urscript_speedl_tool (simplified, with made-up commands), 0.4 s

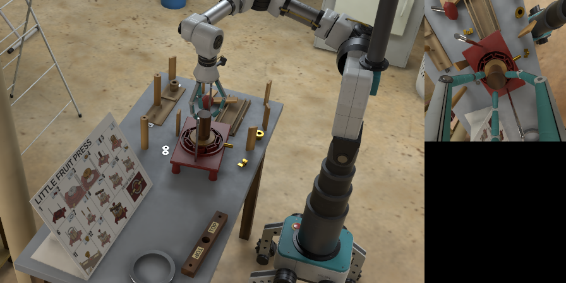R 55 1186 1503, 1 100 1, 32 0 -95, 55, tips 0 -34 199, 30 17 200, -30 17 199. Base. Camera 1378, 5 66 75, 100 -7 0

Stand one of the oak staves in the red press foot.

speedl(in_tool([-0.050, -0.129, -0.032, 0.05, -0.06, -0.90]), a=5)
rq_move(210)
set_thumb([0.000, 0.020, -0.002])
set_index([-0.026, -0.017, -0.005])
set_middle([0.023, -0.014, -0.005])
set_base([0.000, 0.000, 0.000])
